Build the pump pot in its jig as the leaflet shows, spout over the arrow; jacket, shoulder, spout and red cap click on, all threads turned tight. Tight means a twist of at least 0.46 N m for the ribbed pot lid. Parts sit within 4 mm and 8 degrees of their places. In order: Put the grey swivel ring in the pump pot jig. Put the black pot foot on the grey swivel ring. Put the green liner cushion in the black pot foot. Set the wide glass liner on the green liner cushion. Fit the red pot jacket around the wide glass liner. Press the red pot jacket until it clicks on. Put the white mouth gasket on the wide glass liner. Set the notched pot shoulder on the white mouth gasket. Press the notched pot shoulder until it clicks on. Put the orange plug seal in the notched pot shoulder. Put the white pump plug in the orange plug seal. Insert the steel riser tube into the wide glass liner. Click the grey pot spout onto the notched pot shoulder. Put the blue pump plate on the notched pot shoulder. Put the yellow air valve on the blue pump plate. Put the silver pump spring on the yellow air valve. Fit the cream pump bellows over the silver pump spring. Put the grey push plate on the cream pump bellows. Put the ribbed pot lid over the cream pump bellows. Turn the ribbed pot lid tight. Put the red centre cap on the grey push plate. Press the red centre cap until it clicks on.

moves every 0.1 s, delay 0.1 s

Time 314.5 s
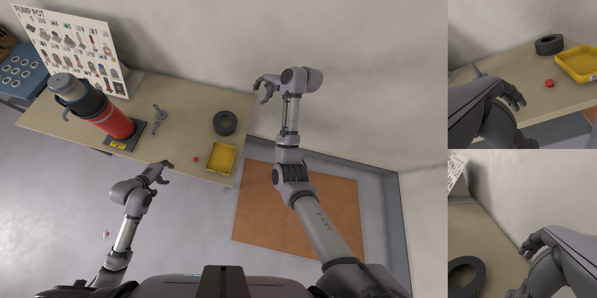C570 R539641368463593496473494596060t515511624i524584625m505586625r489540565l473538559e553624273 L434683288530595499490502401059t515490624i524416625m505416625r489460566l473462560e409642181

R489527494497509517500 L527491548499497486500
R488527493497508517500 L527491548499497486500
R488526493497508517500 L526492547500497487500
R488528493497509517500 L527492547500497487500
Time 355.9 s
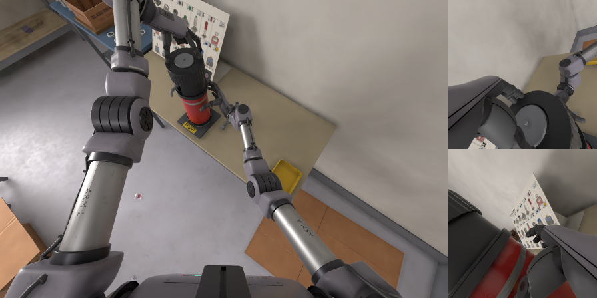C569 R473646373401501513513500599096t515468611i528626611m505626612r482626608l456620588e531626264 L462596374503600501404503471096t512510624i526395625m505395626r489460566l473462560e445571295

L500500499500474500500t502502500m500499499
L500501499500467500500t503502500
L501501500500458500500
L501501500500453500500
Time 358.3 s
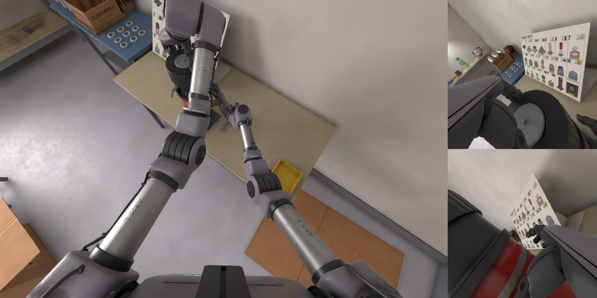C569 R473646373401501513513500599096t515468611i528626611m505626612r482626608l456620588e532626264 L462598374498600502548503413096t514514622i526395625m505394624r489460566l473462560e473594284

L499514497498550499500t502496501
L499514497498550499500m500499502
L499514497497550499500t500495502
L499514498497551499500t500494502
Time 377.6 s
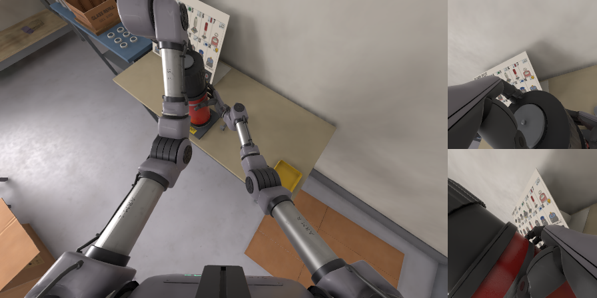C569 R467646374401500513513500599096t516472614i527618615m505623614r483617615l458612596e530623267 L462598374500600503484503401096t515513622i526395625m505394625r489460566l473462560e462600285

hold
hold
hold
hold
hold
hold
hold
hold
hold
hold
hold
Lm500505503
hold
hold
hold
hold
hold
hold
hold
hold
hold
hold
hold
Lm500505502
hold
hold
hold
hold
hold
hold
hold
hold
hold
hold
hold
hold
hold
hold
hold
hold
hold
hold
hold
Lm500505503
hold
hold
hold
hold
hold
hold
Lm500505502
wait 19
R500501497
hold
hold
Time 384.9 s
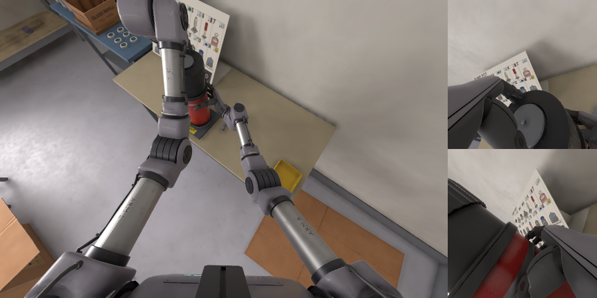C569 R467646373401500514514500599096t515472614i527618615m505623614r483617615l458612596e530623267 L462598374500600503484503401096t515514622i526395625m505394625r489460566l473462560e462600285

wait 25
Lt499494502
hold
hold
hold
Lt499494501
hold
hold
Lt500494501
hold
hold
hold
hold
hold
hold
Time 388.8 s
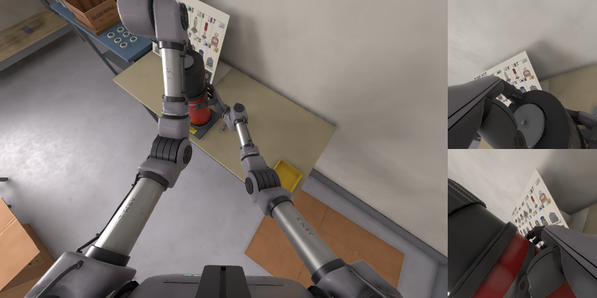C569 R467646373401500514514500599096t515472615i527618615m505623614r483617615l458612596e530623267 L462598374500600503484503401096t515513622i526395625m505393625r489460566l473462560e462600285

hold
hold
hold
hold
hold
hold
hold
hold
hold
hold
hold
hold
hold
Lm500506503
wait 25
Lm500506502
R500501497
hold
hold
R500501498500500500500
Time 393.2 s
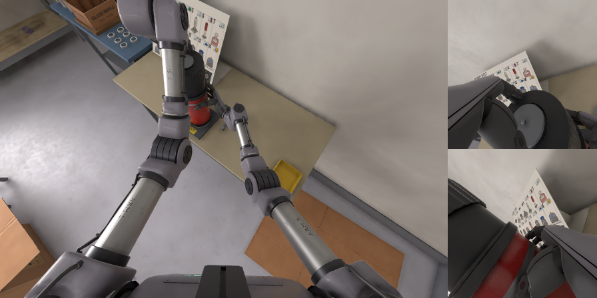C569 R467646373401500514514500599096t515473615i527618615m505623614r483617615l458612596e530624266 L462598374500600503484503401096t515514622i526395625m505394625r489460566l473462560e462600285

hold
Rt500502501r500501499l500501499
Rt500498499i501504498m500502499r499505497l499504496
Rt500494495i501507495m500504497r499509493l498507494
Rt500493494i501508494m500505497r499509493
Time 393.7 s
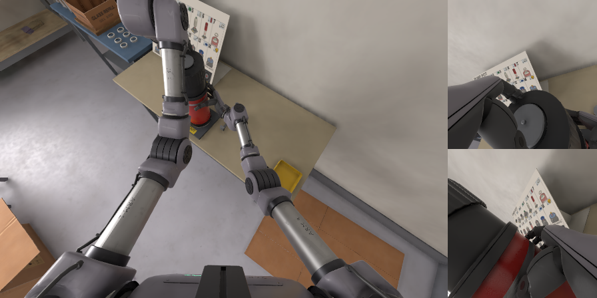C569 R467646373401500513513500599096t515473615i527619615m505623614r483619614l458612596e530623266 L462598374500600503484503401096t515514622i526395625m505394625r489460566l473462560e462600285

Rt500494495
Ri500502498l499504496 Lm500505503
Rt500499500
hold
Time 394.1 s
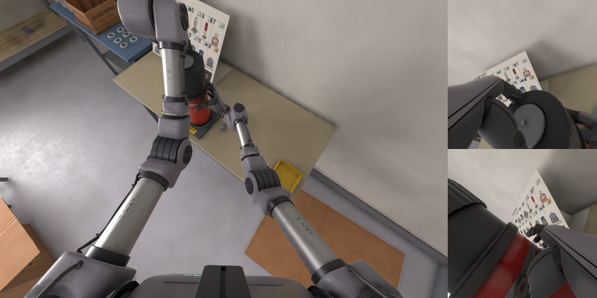C569 R467646374401500514514500599096t515465609i528627609m505628611r482628607l456620588e530623266 L462598374500600503484503401096t515514622i526395625m505394625r489460566l473462560e462600285

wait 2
Rt500503501i500498502m500496503r500496503l501497504
Rt500505505i499494505m500493506r501493506l501494507
Rt500509508i499491508m500490508r501490508l502491509
Rt500511507i499489508m500489508r501489508l502490509
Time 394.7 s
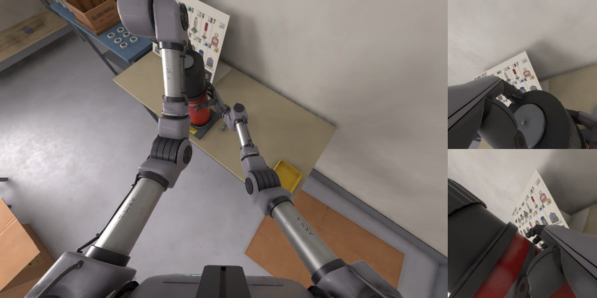C569 R467646373401500514514500599096t515469612i528623613m505623615r482623611l457617592e530623266 L462598374500600504484504401096t515514622i526395625m505394625r489460566l473462560e462600285

Rt500512506i499489508m500489507r501489507l502490507
Rt500502502i499489507m500488507r501489507l502490507
Rt500496498i499489506m500493503r501490505l502492505
Rt499499499i500498500m500499499r500499500l500499501
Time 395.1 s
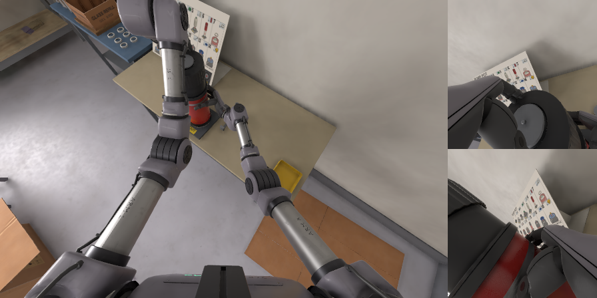C569 R468646374401500514514500599096t515475618i527613621m505612623r483611620l460604602e530623266 L462598374500600503484503401096t515514622i526395625m505394625r489460566l473462560e462600285

Rt500503501i500498499m500500498r500497501
Rt500506503i500499499m500500499
Rt500509504i500494502m500495502r500497501l500498501
Rt500508503m500495502 Lm500504502
Rt500508504i500493503r500496501
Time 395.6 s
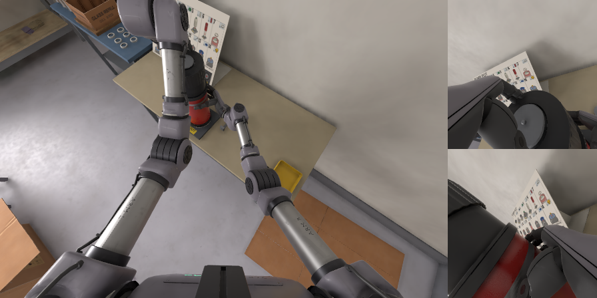C569 R467646374401500514514500599096t515477618i527611621m505611622r483610620l460603603e530623266 L462598374500600504484504401096t515514622i526395625m505394625r489460566l473462560e462600285

Rt500509504r500497501
Rt500510504i500493503
Rt500517504i499487505m500489503l500498501
Rl501495503
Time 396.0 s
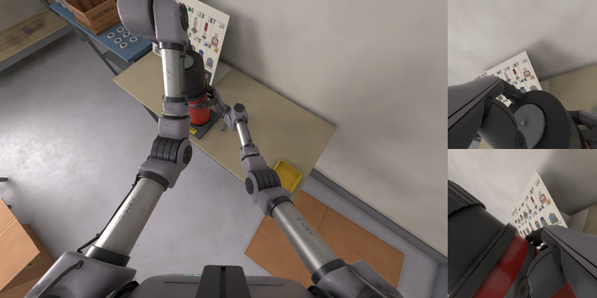C569 R468646374401500514514500599096t515478619i526611622m505611623r484610620l460602603e530623266 L462598374500600504484504401096t515514622i526395625m505394625r489460566l473462560e462600285

Rr500496501l500501499
R498502496i499486505
Rr500495501l500498501 Lm500503503
Lm500503503
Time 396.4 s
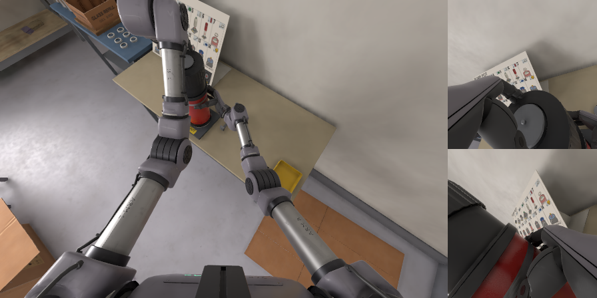C569 R468646374401500514514499599096t516480619i527611622m505611624r484610620l460601604e530623266 L462598374500600504484504401096t515514622i526395625m505394625r489460566l473462560e462600285

Lm500503502
Rt498514504i499487505r500497501l500498501
hold
hold
hold
hold
hold
Ri499488504m500492501r500497501
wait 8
Lm500502502
Rt498516504i500488504r500496501l499498501
hold
L500525495496505500500
Ri500488504l499499500 L501525495496512500500
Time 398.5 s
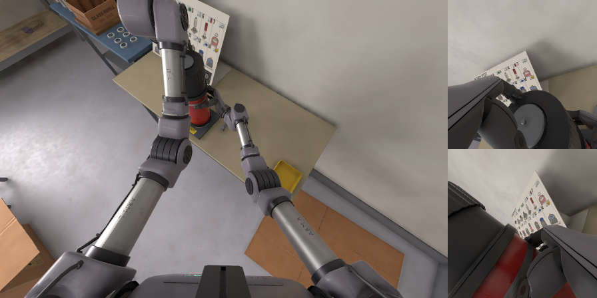C569 R468646374401500515515499599096t515479619i526611622m505610624r484609620l461600604e530624266 L462598374500600503484503401096t515514622i526395625m505394625r489460566l473462560e462600285

L501524495496517500500
Ri500488504l499498501 L500524495496518500500
Ri500488504l499498501 L500524495496515500500
Ri500488504m500493501l499498501
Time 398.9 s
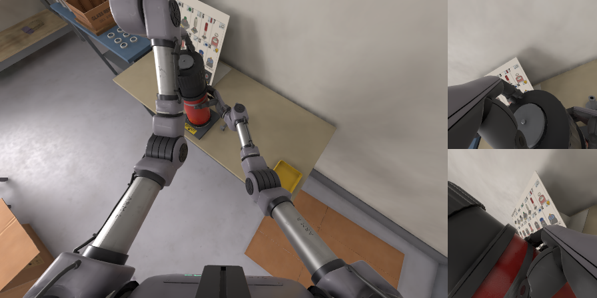C569 R468646374401500515515499599096t515479619i526611622m505610624r484609620l461599605e530624266 L462598374501600503466503406096t516513622i526395625m505393625r489460566l473462560e459599286

Ri500488504l499499500
Ri500488504r500496502l499499500 Lt497494501
Ri500488504l499498501 Lt496494501
Ri500488504r500495502l499498501
Ri500488504r500493502l499498501
Ri500488504l499499500 Lt495494501
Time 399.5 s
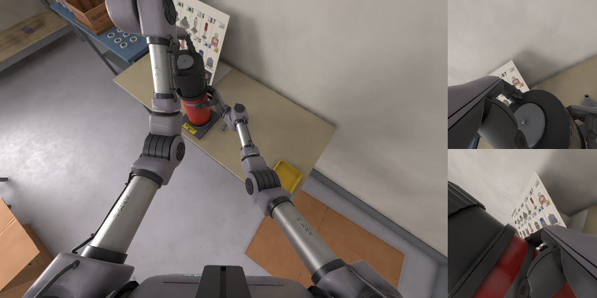C569 R468646374401500515515499599096t515479619i526611622m505610624r484609621l461600604e530624266 L462598374501600503461503408096t517513622i526395625m505393625r489460566l473462560e457599287

Ri500488504l498499500 L501524495497503500500
Ri500488504l499498501 L501524495497507500500
Ri500488504l499498501 L501524495496513500500
Ri500488504l499498501 L501524494497513500500t495494501m500503502
Ri500488504l498499500
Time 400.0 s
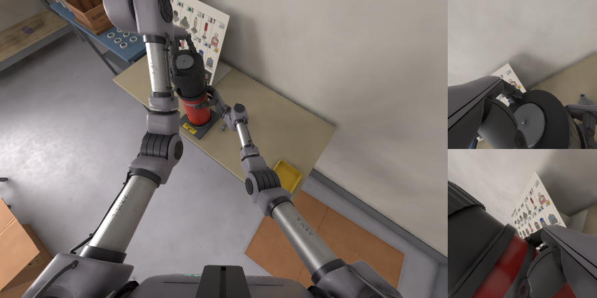C569 R468646374401500515515499599096t515479619i526611622m505610624r484608621l461600605e530624266 L462598374501600503453503412096t516513622i526395625m505393625r489460566l473462560e456598287

Ri500489504l498499500
Ri500489504l498498501
Ri501489504l498498501
Ri501489504l498498501
Ri501489504m501493501l498499500 Lm500504503
Ri501489504l498499500 Lt495494501
Ri501489504l498498501
Ri501489504l498497501 Lm500505502
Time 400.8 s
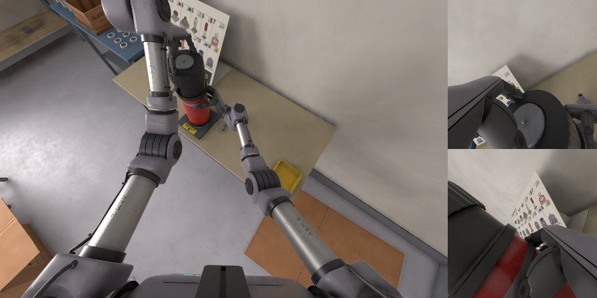C569 R468646374401500515515499599096t515479619i526610623m505610624r484609621l461600604e530624266 L462598374501600503452503413096t515513622i526395625m505393626r489460566l473462560e455598287

Ri501489504l498498501
Ri501489504m501492501l498499500
Ri501489504m501492501l497502498
Rt497516504i501489504m501492501l498498501
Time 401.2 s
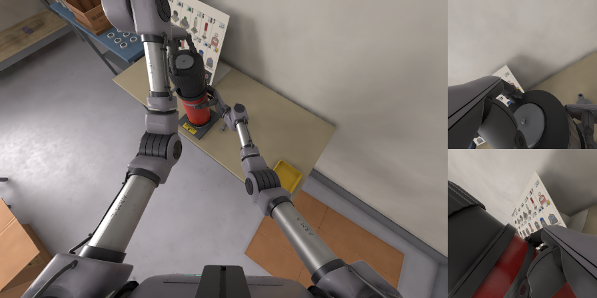C569 R468646374401500515515499599096t515479619i526610622m505610624r484609621l461600604e530624266 L462598374501600503452503413096t515513622i526395625m505393625r489460566l473462560e455598287

Ri501489504l498497501
Ri501489504l498497501
Ri501489504l497499500 Lm500505502
Ri501489504m501492501l497503498
Ri501489504m501492501l497503498 Lt494494501
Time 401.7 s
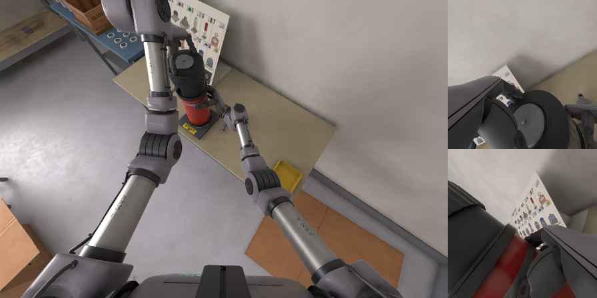C569 R468646374401500515515499599096t515479619i526610622m505610624r484609621l461600604e530624266 L462598374501600503452503413096t515513622i526395625m505393625r489460566l473462560e455598287

Ri501489504 Lm500506502
Ri501489504
Ri501489504 L501524495t495494501
Ri501489504
Ri501489504
Ri501489504r500493502
Ri501489504r500493502
Ri501489504r500493502
Ri501489504r500493502
Ri501489504r500493502 Lt496494501
Ri501489504r500493502
Ri501489504r500493502
Ri501489504r500493502 Lm500506502
Rt498517504i501490504r500493502
Ri501490504r500493502
Ri501489504r500493502
Ri501489504r500493502
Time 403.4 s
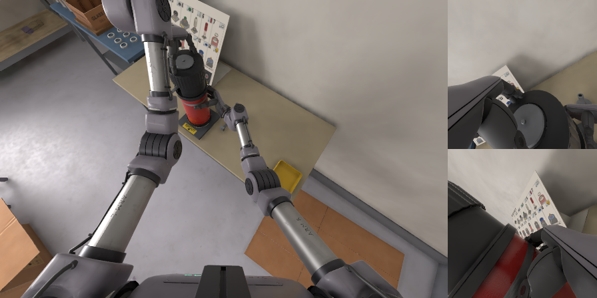C569 R468646374401500515515499599096t515479619i526611622m505610624r484609621l460603602e530624266 L462598374501600503451503413096t515513622i526395625m505393625r489460566l473462560e455598287

Ri501489504
Ri501489504
Ri501489504r500492502
Ri501489504r500492502
Ri501489504r500492502 Lt497494501
Ri501489504r500493502 Lm500507503
Ri501489504r500493502
Ri502489504r500493502
Ri502489504r500493502
Ri502489504r500493502
Ri502489504r500493502
Ri502489504r500493502
Ri502489504r500493502
Ri502489504r500493502
Ri502489504r500493502
Ri502489504r500493502
Ri502489504r500493502
Ri502489504r500493502 Lm500508503
Ri502489504r500493502
Ri502490504r500493502
Ri502490504r500493502
Ri502489504r500493502
Ri502489504r500493502
Ri502489504r500493502
Ri502489504r500493502
Ri502489504r500493502
Ri502489504r500493502 Lt497494501
Ri502489504r500493502
Ri502489504r500493502 Lm500508502
Ri502489504r500493502
Ri502489504r500493502
Ri502489504r500493502
Ri502489504r500493502
Ri502489504r500493502
Ri502489504r500493502
Ri502489504r500493502
Ri502489504r500493502
Ri502489504r500493502 Lm500509503
Ri502490504r500493502
Rt497517504i502490504r500493502
Ri502490504r500493502
Ri502489504r500493502
Ri502489504r500493502 Lt498494501
Ri502489504r500493502
Ri502489504r500493502
Ri502489504r500493502
Ri502489504r500493502
Ri502489504r500493502
Ri502489504r500493502
Ri502489504r500493502 Lt497494501
Ri502489504r500493502
Ri502489504r500493502
Ri502489504m500492501r500493502
Ri502489504r500493502
Ri502489504r500493502
Ri502489504r500493502 Lm500510503
Ri502489504r500493502
Ri502489504r500493502
Ri502489504r500493502
Ri502489504r500493502
Ri502489504r500493502
Ri502489504r500493502
Ri502489504r500493502
Ri502489504r500493502
Ri502489504r500493502
Ri502489504r500493502
Ri502489504r500493502
Ri502489504r500493502
Ri502489504r500493502
Ri502489504r500493502
Ri502489504r500493502
Ri502489504r500493502
Ri502489504r500493502
Rt498517504i502489504r500493502
Ri502489504r500493502
Ri502489504r500493502
Ri502490504r500493502
Ri502490504r500493502
Ri502489504r500493502
Ri502489504r500493502
Ri502489504r500493502
Ri502489504r500493502
Ri502489504r500493502 Lm500511502
Ri502489504r500493502
Ri502489504r500493502 Lt496494501
Ri502489504r500493502
Ri502489504r500493502
Ri502489504r500493502
Ri502489504r500493502 Lm500510503
Ri502489504r500493502
Ri502490504r500493502
Ri502490504r500493502
Ri502490504r500493502
Ri502489504r500493502
Ri502489504r500493502
Ri502489504r500493502
Ri502489504r500493502 Lm500511504
Ri502490504r500493502
Ri502490504r500493502 Lt497494501
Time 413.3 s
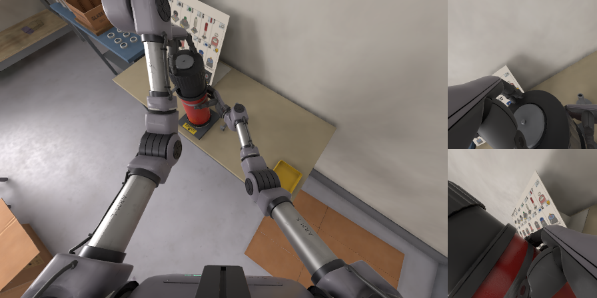C569 R468646374401500515515499599096t515480619i527611622m505610624r484609621l460603602e530624266 L462598374501600503451503413096t515513622i526395625m505394625r489460566l473462560e455598287

Ri502490504r500493502 L501524495496503501500
Ri502489504r500493502
Ri502490504r500492502 Lm500510502
Ri502490504r500493502 Lm500510502
Ri502490504r500493502
Ri502489504r500493502
Ri502489504r500493502
Rt497517504i502489504r500493502
Ri502489504r500493502
Ri502490504r500493502
Ri502489504r500493502
Ri502489504r500493502 Lm500509502
Ri502490504r500493502
Ri502490504r500493502
Ri502490504r500493502
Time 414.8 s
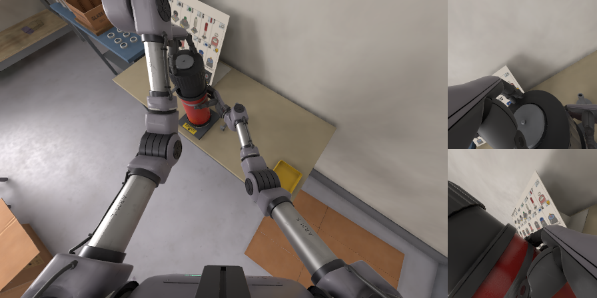C569 R468646374401500515515500599096t515479619i527611622m505610624r484609621l460603602e530624266 L462598374501600503451503413096t515513622i526395625m505394625r489460566l473462560e455598287

Ri502490504r500493502 Lm500509503
Ri502489504r500493502
Ri502489504r500493502
Ri502490504r500493502
Ri502490503r500493502
Ri502490504r500493502
Ri502489504r500493502
Ri502490504r500492502
Ri502489504r500492502 Lm500509504
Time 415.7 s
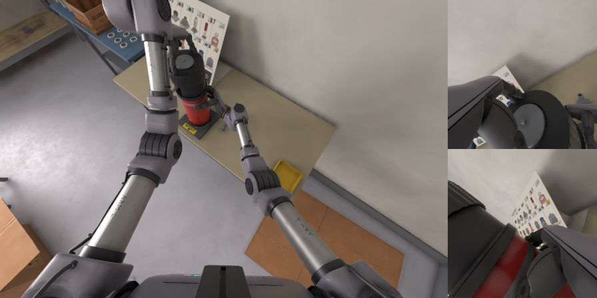C569 R468646374401500514514500599096t515480619i527611622m505611623r484609620l460603602e530624266 L462598374501600503451503413096t515513622i526395625m505394625r489460566l473462560e455598287

Ri502489504r500493502
Ri502490504r500493502
Rt498517504i502490504r500493502
Ri502490504r500493502
Ri502490504r500493502 Lt498494501m500509502
Ri502490504r500493502
Ri502489504r500493502
Ri502489504r500493502
Ri502489504r500493502
Ri502489504r500493502
Ri502489504r500493502
Ri502489504r500493502
Ri502489504r500493502
Ri502489504r500493502
Ri502489504r500493502
Ri502489504r500493502
Ri502489504r500493502
Ri502489504r500493502
Ri502489504r500493502
Ri502489504r500493502
Ri502489504r500493502
Ri502489504r500493502
Ri502489504r500493502
Ri502489504r500493502
Ri502489504r500493502 Lm500508502
Ri502489504r500493502
Ri502489504r500493502
Ri502489504r500493502
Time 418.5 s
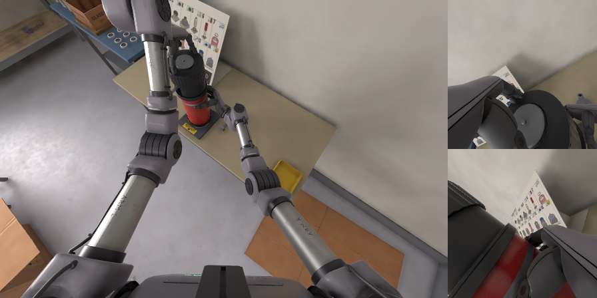C569 R468646374401500515515499599096t515480619i527611622m505611623r484609620l460603602e530624266 L462598374501600503451503413096t515513622i526395625m505394625r489460566l473462560e455598287

Ri502489504r500493502
Ri502489504r500493502
Ri502489504r500493502
Ri502489504r500493502
Ri502489504r500493502 Lm500509503
Ri502489504r500493502
Ri502489504r500493502
Ri502489504r500493502
Ri502489504r500493502
Ri502489504r500493502
Ri502489504r500493502
Ri502489504r500493502
Ri502489504r500493502 Lm500509504
Ri502489504r500493502
Ri502489504r500493502
Ri502490504r500493502
Ri502489504r500493502
Ri502489504r500493502
Ri502490504r500493502
Ri502490504r500493502 Lm500509502
Ri502490504r500493502
Ri502490504r500493502
Ri502490504r500493502 Lm500508502
Ri502490504r500493502
Ri502489504r500493502
Ri502490504r500493502
